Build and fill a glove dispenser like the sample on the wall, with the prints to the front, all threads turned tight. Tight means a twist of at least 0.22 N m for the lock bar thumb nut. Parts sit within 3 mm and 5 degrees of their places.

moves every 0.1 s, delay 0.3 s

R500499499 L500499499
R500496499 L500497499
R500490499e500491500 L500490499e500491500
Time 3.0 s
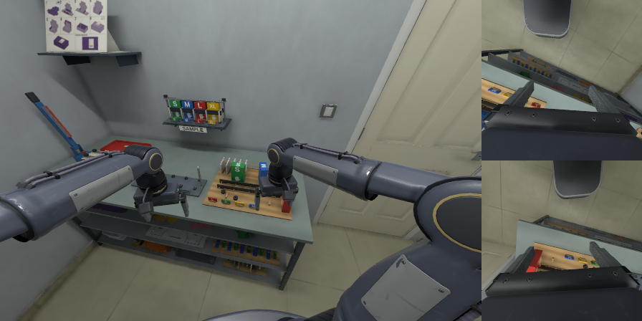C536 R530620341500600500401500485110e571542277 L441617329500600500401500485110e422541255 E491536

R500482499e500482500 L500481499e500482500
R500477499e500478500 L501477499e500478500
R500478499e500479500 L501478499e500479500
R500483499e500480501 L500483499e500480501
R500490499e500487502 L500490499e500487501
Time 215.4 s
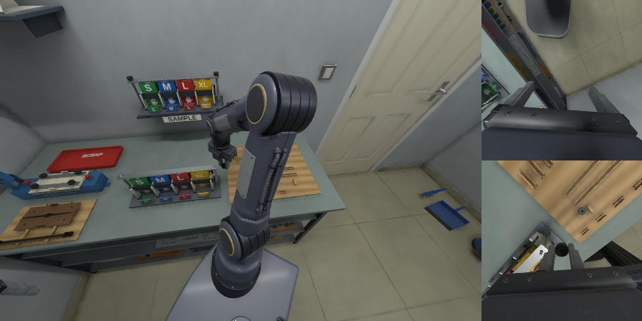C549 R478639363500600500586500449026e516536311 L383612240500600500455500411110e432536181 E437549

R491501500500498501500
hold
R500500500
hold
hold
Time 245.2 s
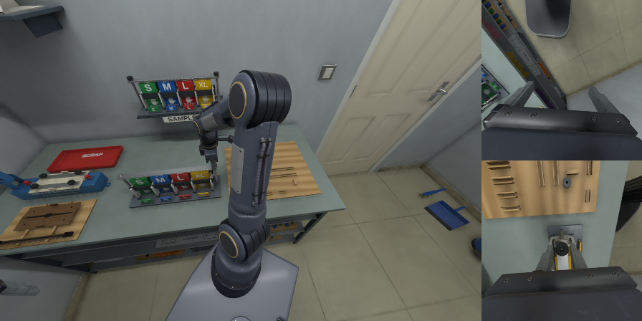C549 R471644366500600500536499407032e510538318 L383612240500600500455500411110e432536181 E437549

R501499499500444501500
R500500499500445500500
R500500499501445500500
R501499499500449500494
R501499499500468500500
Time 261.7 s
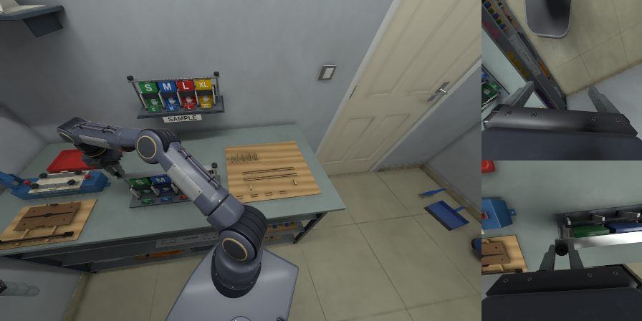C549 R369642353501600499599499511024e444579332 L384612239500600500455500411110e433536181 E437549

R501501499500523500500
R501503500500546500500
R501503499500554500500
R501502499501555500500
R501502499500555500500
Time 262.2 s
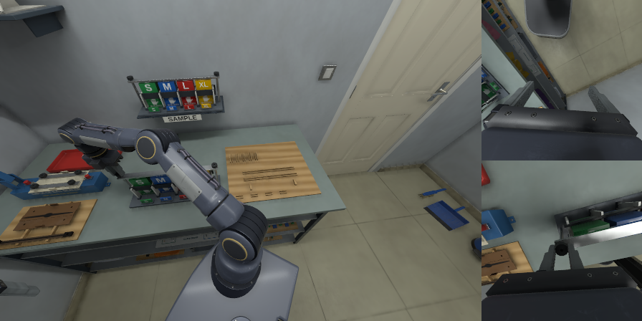C549 R369643353500600499597499477024e444579331 L384612239500600500455500411110e433536181 E437549

R501502499500555500500
R501502499500555499500
R501502499500555499500
R501502499500556499500
R501502499500556500500
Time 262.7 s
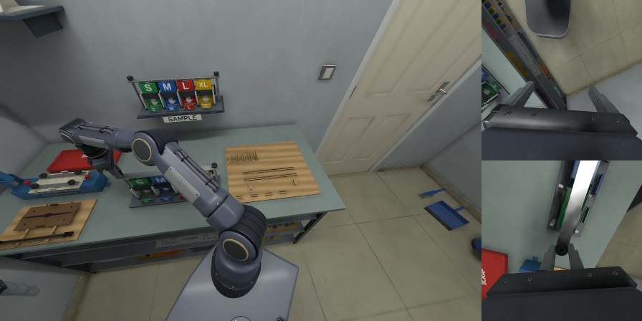C549 R369643353500600499530499405024e443577329 L384612240500600500455500411110e433536181 E437549

R501501499500555500500
R501501499500556499500e497502497
R501501499500557499500
R501501499500555499500
R501501500500555499500
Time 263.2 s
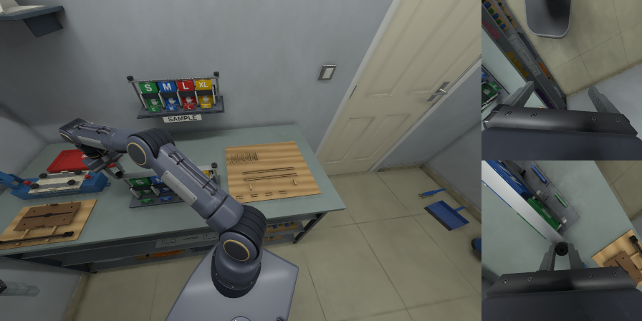C549 R369643353500600499431500427024e442576326 L384612240500600500455500411110e433536181 E437549

R501501500500555499500
R501501500501556499500
R501501500501555499500
R501501500500555499500
R501501499500556500500
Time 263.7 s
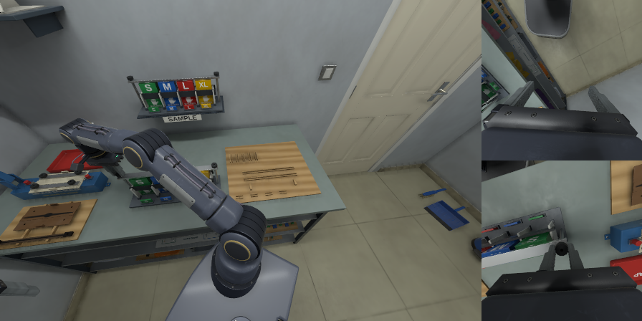C549 R369643353500600499403500523024e441575323 L384612240500600500455500411110e433536181 E437549

R501501499500556499500
R501501499500555499500
R501501499501556500500
R501501499500553500510
R501501499500532500509
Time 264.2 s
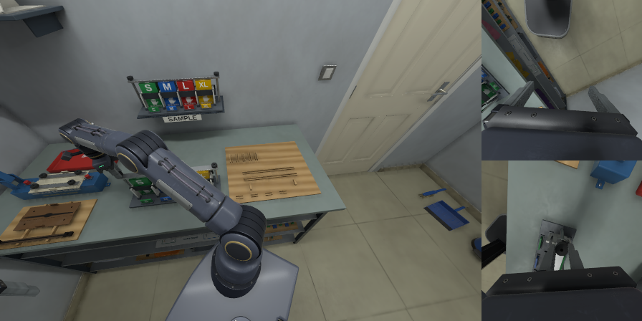C549 R369643353500600499471501596024e439575320 L384612240500600500455500411110e433536181 E437549

R502501499500512499500
hold
R501499500
hold
hold
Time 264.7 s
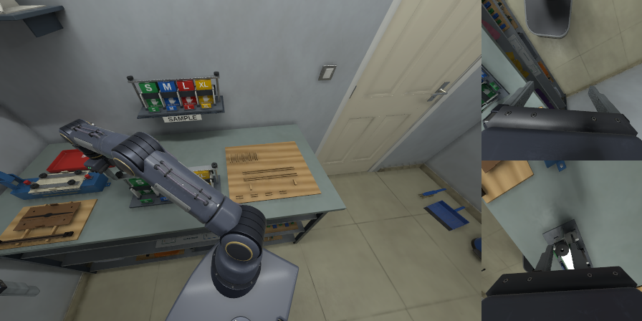C549 R369644353501600499522501598034e438575318 L384612240500600500455500411110e433536181 E437549

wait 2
R501497500500476501500
R501496499500452501500
R502497499500445501500
R502499500500443500500
R501500500500444500500
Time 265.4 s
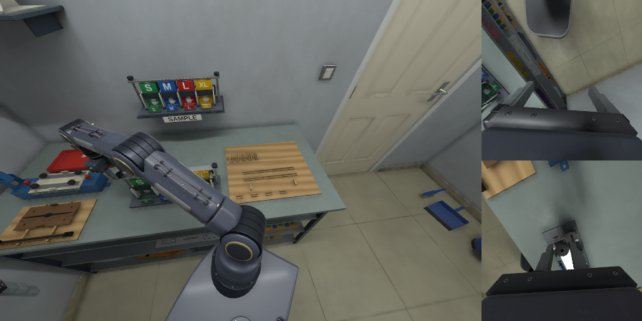C549 R369643353500600499498501600033e439574319 L384612240500600500455500411110e433536181 E437549

R501500499500444500500
R501499499500443501500
R502499500500443501500
R502499500500443500500
R501499499500444500500
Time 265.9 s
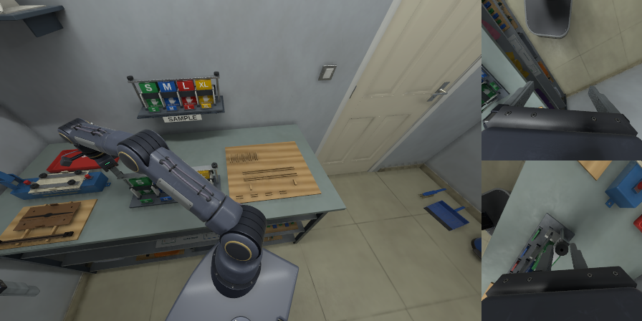C549 R369643353501600500412501547033e441574322 L384612240500600500455500411110e433536181 E437549

R501499499500443500500e502506509
R501499500500443500500
R501499500500444500500
R501500499500444500500
R501500499499444500500
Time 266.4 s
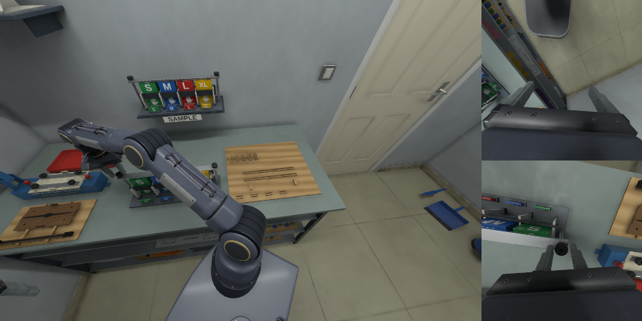C549 R369642353500600500417500444033e442576326 L384612239500600500455500411110e433536181 E437549

R502499500499443500500
R502499500500444501500
R501499499500444501500
R501499499500443500500
R501500500500444500500
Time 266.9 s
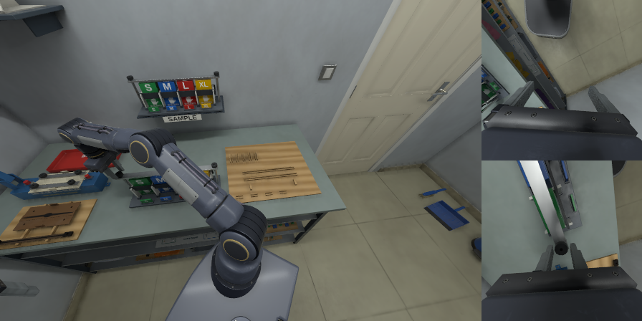C549 R369642353501600499509499400033e443577329 L384612239500600500455500411110e433536181 E437549

R501500500500444500500
R501499499500444501500
R501499499500444501500
R501499499500445500500
R501500499500443500500
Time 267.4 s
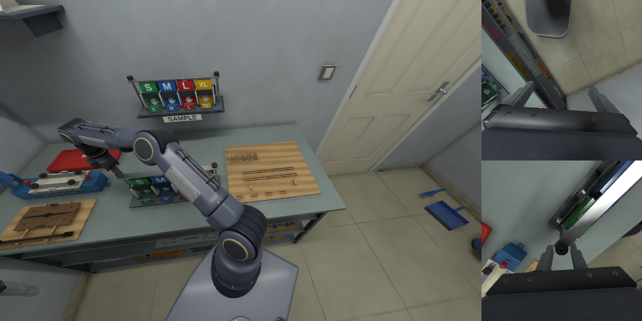C549 R369643353501600500592499461033e444578331 L384612239500600500455500411110e433536181 E437549

R501499500500444501500
R502499500500444501500
R501499499500447500494
R501499499500466500500
R501499499500487500500
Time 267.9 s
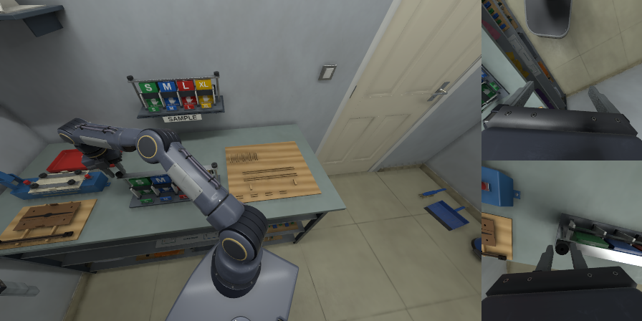C549 R369642353500600500579500561033e445579333 L384612239500600500455500411110e433536181 E437549

R501499499500498500494
hold
hold
hold
R501499499500500500494
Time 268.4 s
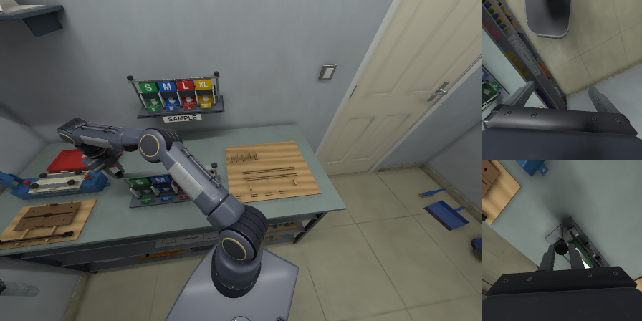C549 R369642353501600500548500588026e445580333 L384612239500600500455500411110e433536181 E437549

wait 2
R501500499500524500500
R501500499500548500500
R501500499500557500500e498501499
R501500499500556500500
R501500499500556500500
R501500499500557500500
R501500499500557499500
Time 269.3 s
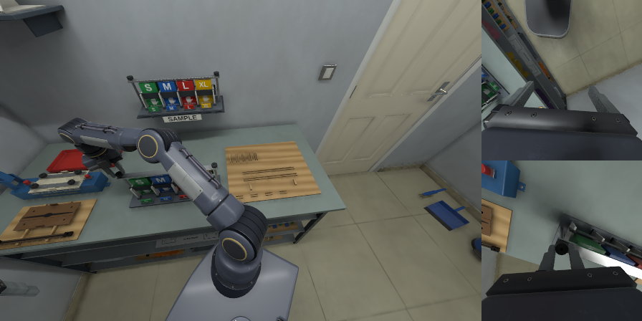C549 R369642353500600499592500539026e445579332 L384612240500600500455500411110e433536181 E437549

R501500499500557499500
R501500499500556499500
R501500499500558499500
R501500499500557500500
R502500499500556500500
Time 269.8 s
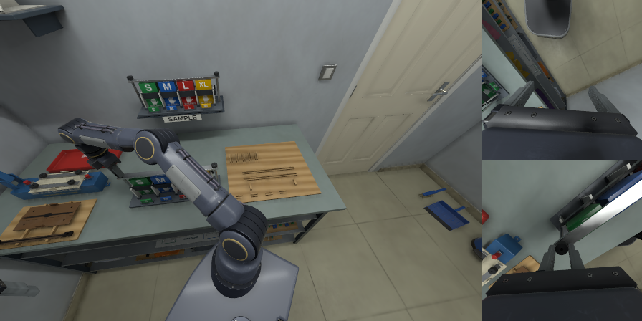C549 R369643353500600499579500438026e444578330 L384612240500600500455500411110e433536181 E437549

R502500499500555499500
R502500499500557499500
R501500499500557500500
R501500499500557500500
R501500499500557500500
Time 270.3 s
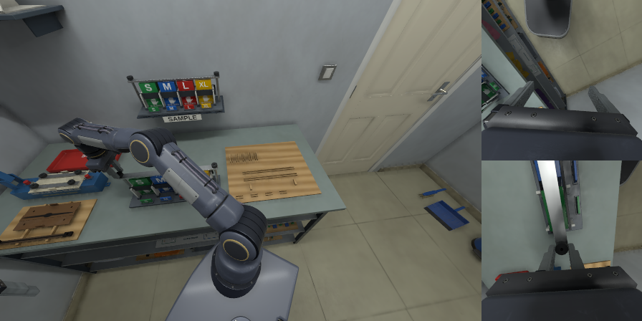C549 R369643353500600500484500401026e443576327 L384612239500600500455500411110e433536181 E437549

R501500499500557500500
R501500499500557499500
R501500499500556499500
R501500499500556500500
R501500499500557500500e498500498
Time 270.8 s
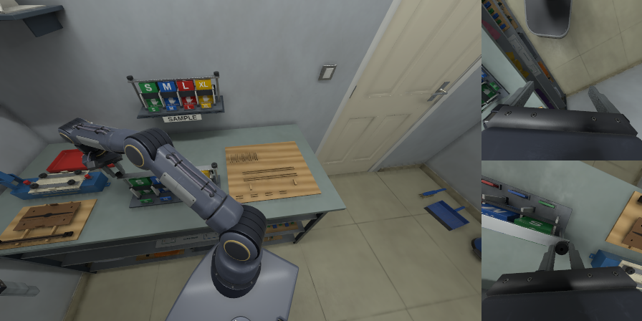C549 R369643353500600500405500468026e441575324 L384612240500600500455500411110e433536181 E437549

R501500499500558499500
R501500499500557499500
R501500499500556500500
R501499499500557500500
R501499499500557500500
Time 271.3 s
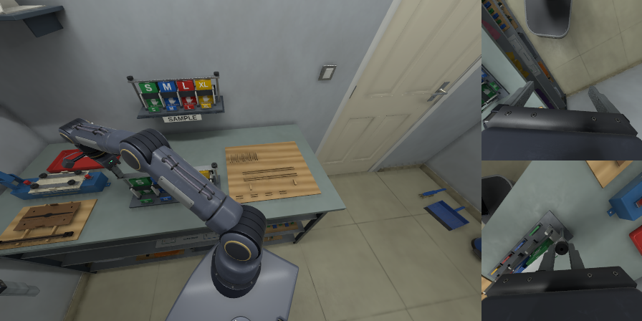C549 R369643353500600499426501567026e440575321 L384612240500600500455500411110e433536181 E437549

R501499499500553500510
R501499499500533500507
R501499499500514500500
hold
hold
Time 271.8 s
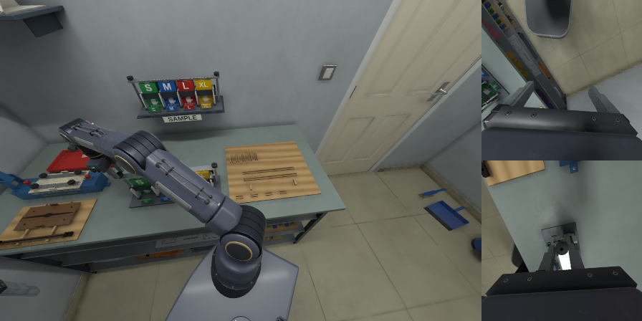C549 R369643353500600499516501599026e439574318 L384612240500600500455500411110e433536181 E437549

hold
hold
hold
R501499500500476500500
R501499499500452500500
R501500499500445500500
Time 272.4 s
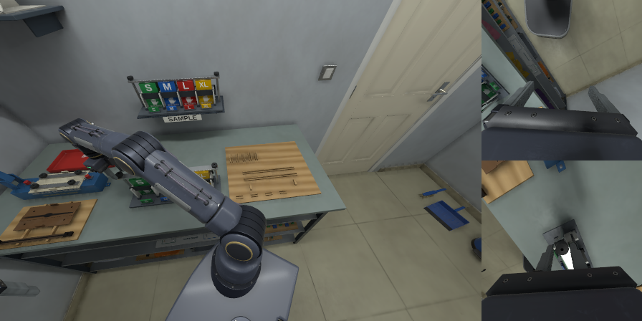C549 R369643353500600499522501598033e439574318 L384612240500600500455500411110e433536181 E437549

R501500500500444500500
R501499500500444501500
R502499500500443501500
R502499500500444500500
R501499499500444500500
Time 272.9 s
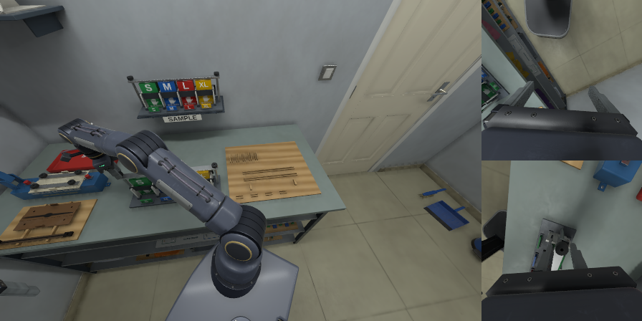C549 R369643353500600500430500572033e440574321 L384612239500600500455500411110e433536181 E437549

R501499499499444500500
R501499499500443500500
R501500500500443500500
R501500500500442500500
R502499500500443500500
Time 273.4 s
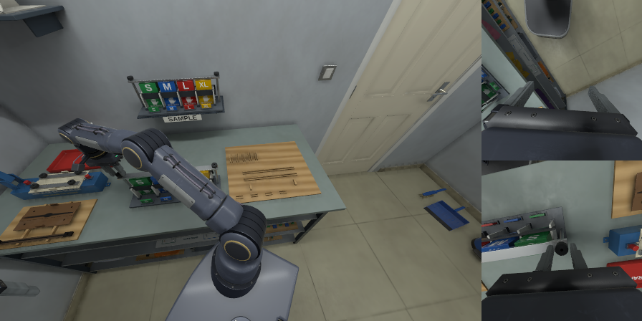C549 R369643353500600500403500474033e441575324 L384612239500600500455500411110e433536181 E437549

R502499499499444500500
R501499499499444500500e502507508
R501500500500443501500
R501499500500443501500
R501499499500443500500
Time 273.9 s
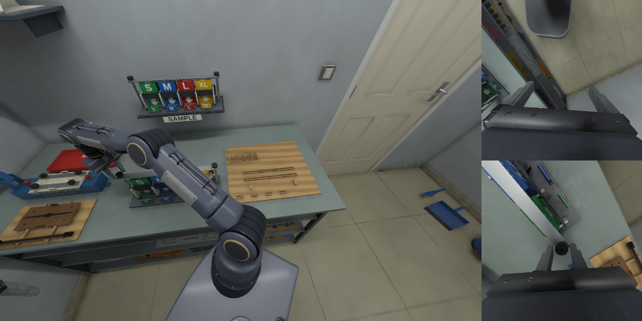C549 R369643353501600499477500403033e442577327 L384612240500600500455500411110e433536181 E437549

R501499499500444500500
R501500499500445500500
R502499500500443501500
R501499499500443501500
R501499499500444500500
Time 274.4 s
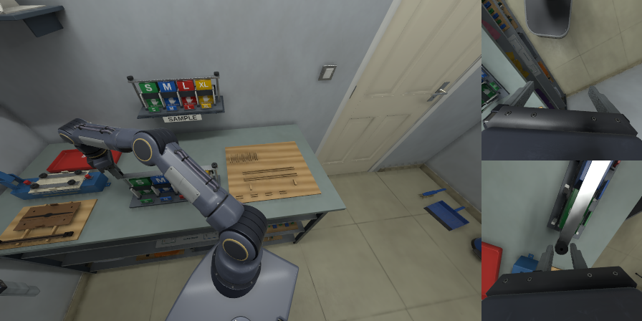C549 R369643353501600500574499433033e444578330 L384612240500600500455500411110e433536181 E437549

R501500499500443500500
R501500500500442500500
R501499500500443500500
R501499499500444500500
R501499499499448501494
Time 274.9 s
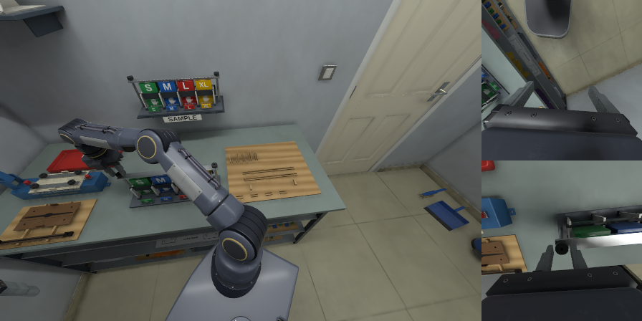C549 R369643353501600500594500534033e444579332 L384612239500600500455500411110e433536181 E437549

R502499500499467501500
R502499500500488500500
hold
R501499499500500500494
hold
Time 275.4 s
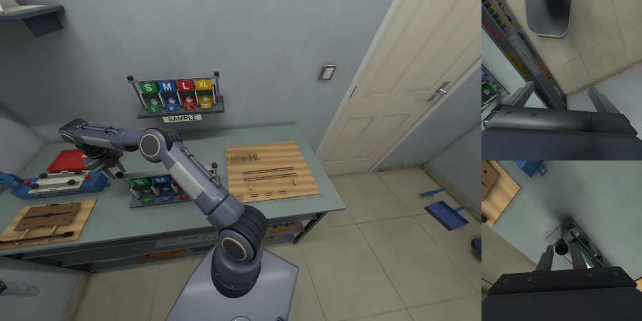C549 R369643353500600499548501588029e445580333 L384612239500600500455500411110e433536181 E437549

R501499499500500500494
hold
R501499499500500500494
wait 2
R501500499500524500500
R501500499501548500500
R501500499501556500500e498500498
R501500499500556500500
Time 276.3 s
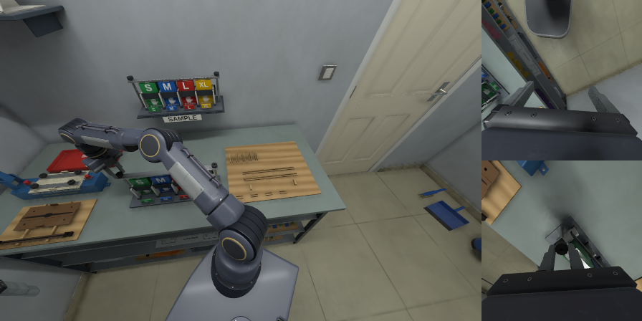C549 R369643353501600499552501586025e445580333 L384612239500600500455500411110e433536181 E437549

R501500499500557500500
R501500499500557499500
R501500499500556499500
R501500499500556499500
R501500499500557499500
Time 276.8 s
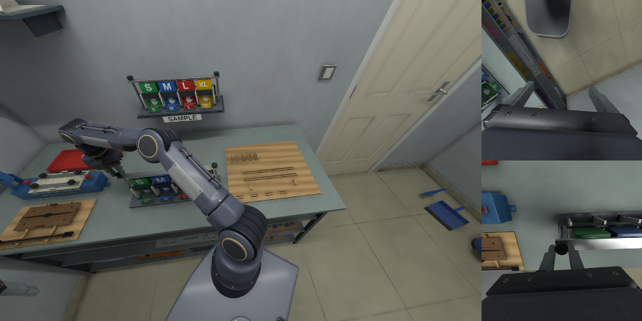C549 R369643353500600500600500497025e444579331 L384612240500600500455500411110e433536181 E437549

R501500499500557499500
R502500499500556500500
R502500499500557500500
R502500499500557499500
R502500499500557499500
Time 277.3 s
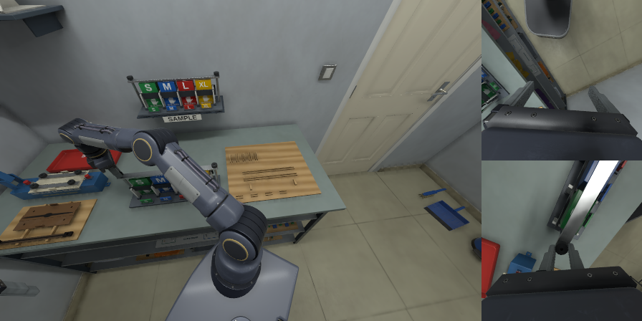C549 R369643353500600499546499411024e443577329 L384612240500600500455500411110e433536181 E437549

R502500499500557499504
R502500499500556499500
R502500498500556499500
R502500498500556500500
R502500498500557500500
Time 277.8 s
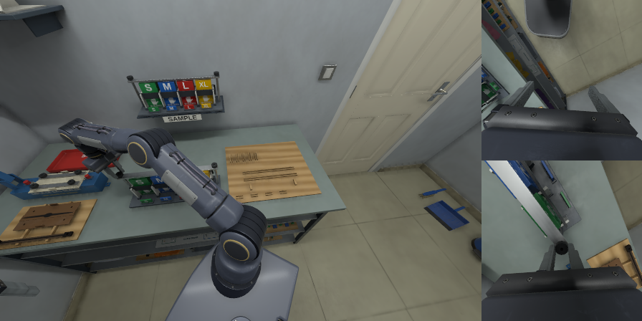C549 R369643353500600500444500417024e442576326 L384612239500600500455500411110e433536181 E437549

R502500498500556499500e497502498
R501500498500557499500
R501500498500557500500
R501500498500557500500
R501500498500556500500
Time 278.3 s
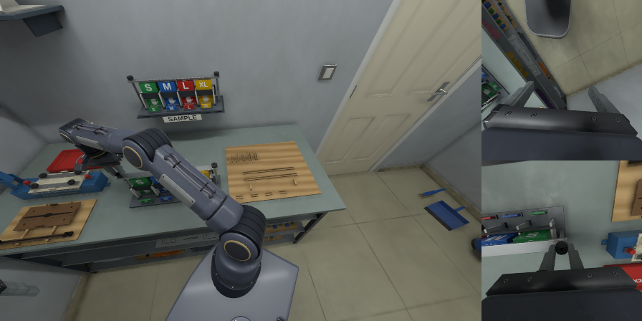C549 R369643353500600500400500509024e441575323 L384612239500600500455500411110e433536181 E437549

R501500498500556500500
R501500498500557500500
R500500498500557500500
R500499499500552500510
R500499499500532500509
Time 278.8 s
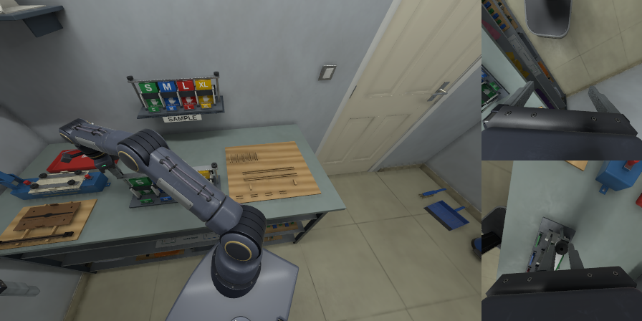C549 R369643353500600500461500592024e440574320 L384612239500600500455500411110e433536181 E437549

R500499499500513500500
hold
hold
R502499500
hold
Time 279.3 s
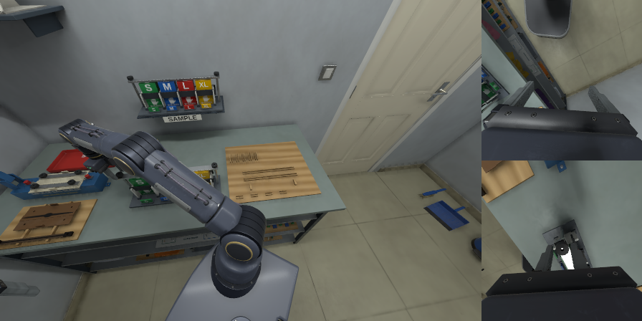C549 R369643353500600500522500598033e439574318 L384612240500600500455500411110e433536181 E437549

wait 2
R501499499500476500500
R501499499500452500500
R501499500500445500500
R502500500499444500500
R502500500499443500500
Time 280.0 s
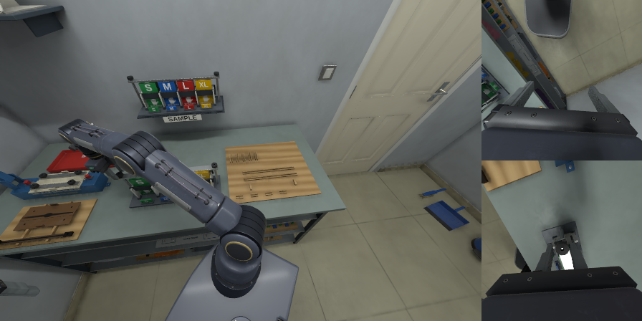C549 R369643353500600500487500599033e439574319 L384612240500600500455500411110e433536181 E437549

R501499500500444501500
R501499499500443501500
R501499499500444500500
R501499500500443500500
R501500500500444500500
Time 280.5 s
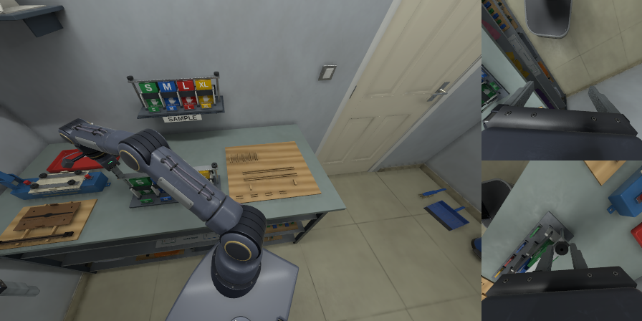C549 R369643353500600500407500537033e441574322 L384612240500600500455500411110e433536181 E437549

R501500499500444500500
R501499499499444500500
R502499500499444500500
R502499500500444501500
R501499499500443501500
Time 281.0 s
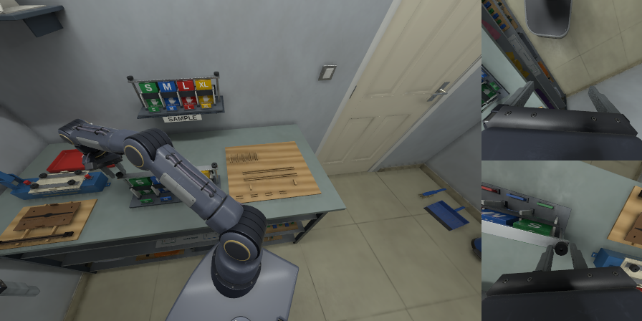C549 R369643353501600499424500435033e442576325 L384612240500600500455500411110e433536181 E437549

R501499499500443500500e502507508
R501499500500444500500
R501500500500443500500
R501500499500442501500
R502499499500444501500
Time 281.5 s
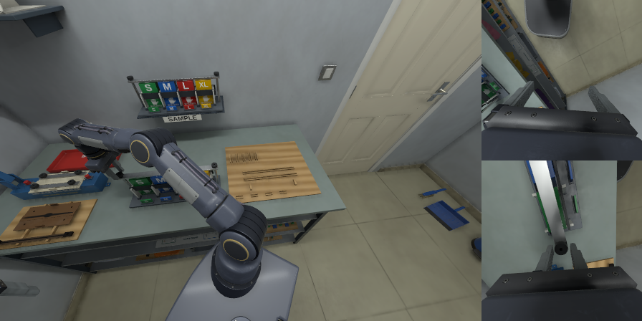C549 R369643353500600499519499402033e443577329 L384612239500600500455500411110e433536181 E437549

R502499500500444500500
R501499499500443500500
R500499499500444500500
R501499499500443500500
R501500500500444501500
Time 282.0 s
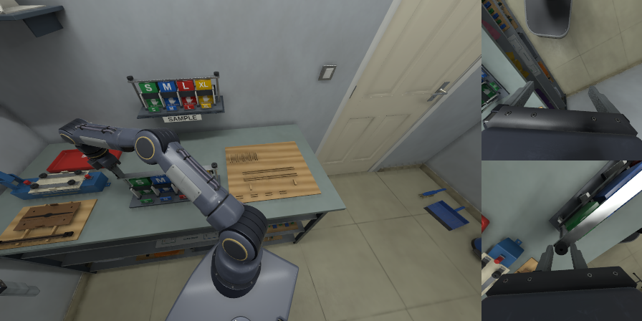C549 R369643353500600499595499469033e444579331 L384612239500600500455500411110e433536181 E437549

R501500500500443501500
R501499500500442500500
R501499499500447500494
R501499499500467500500
R502499500500488500500
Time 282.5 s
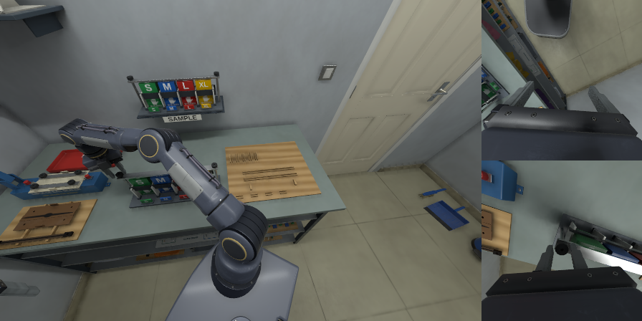C549 R369643353501600500572500570033e444580333 L384612239500600500455500411110e433536181 E437549

hold
R501499499500500500494
hold
hold
hold
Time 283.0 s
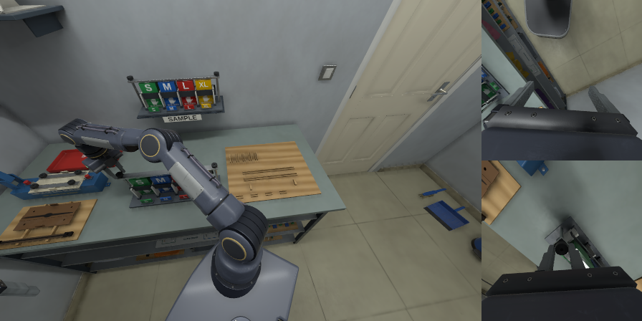C549 R369643353501600500548500588026e445581333 L384612239500600500455500411110e433536181 E437549

R501499499500500501494
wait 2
R501499499500524500500
R501500499500548500500
R501500499500556500500
R501500499500557500500
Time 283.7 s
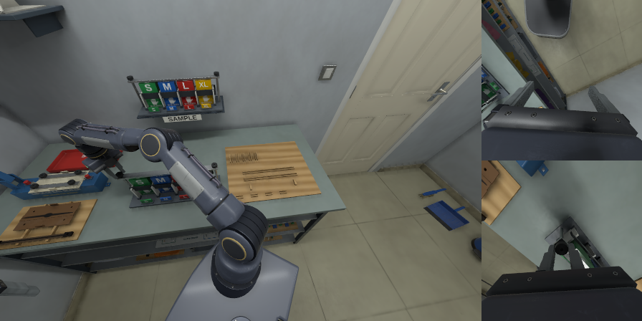C549 R369643353500600500560500580026e445580333 L384612239500600500455500411110e433536181 E437549

R501500499500556500500
R501500499500557500500e497501498
R501500499500557500500
R501500499500558500500
R501500499500557500500
